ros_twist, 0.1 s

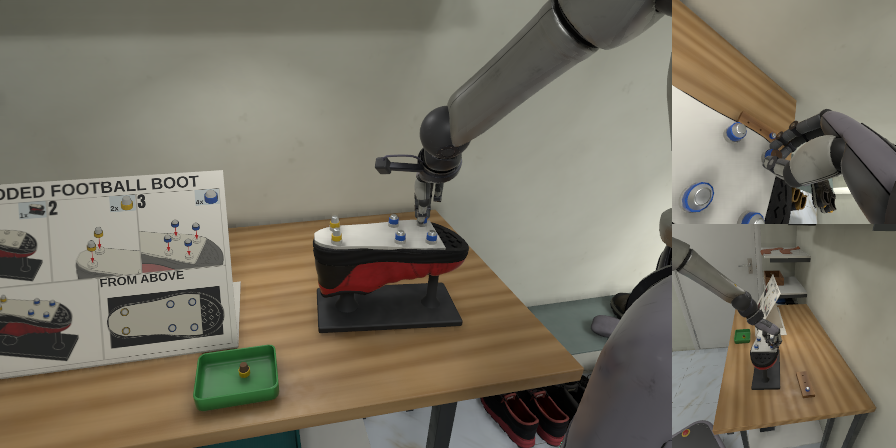R 463 -259 184, 0 0 -100, 60 -80 0, 8, tips 16 30 104, 20 50 106, 4 51 105, -9 35 48. Base. Camera 101 304 510, 64 -61 -47, -70 -72 0

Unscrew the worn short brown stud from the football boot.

twist: {linear: {x: 0.002, y: -0.005, z: 0.003}, angular: {x: 0.02, y: -0.04, z: 0.18}}
gripper: {position: 0.000}
thumb: {thumb_x: 0.000, thumb_y: -0.021, thumb_z: 0.004}
index: {index_x: -0.001, index_y: 0.019, index_z: 0.008}
middle: {middle_x: 0.000, middle_y: 0.000, middle_z: 0.000}
ring: {ring_x: 0.000, ring_y: 0.000, ring_z: 0.000}
cmd_vel: {linear: {x: 0.000, y: 0.000}, angular: {z: 0.00}}
